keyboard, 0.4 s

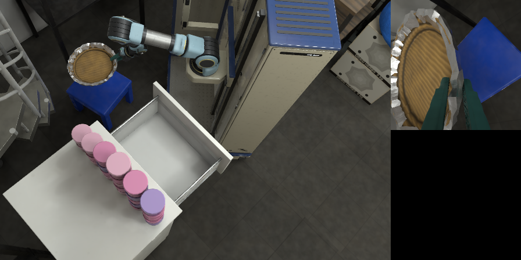R -276 1855 1116, -64 77 8, 76 62 18, 19. Camera 2503, 10 93 35, 99 -10 0

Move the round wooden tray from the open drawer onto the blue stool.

> a8 f93 w16 q2 j1 x19
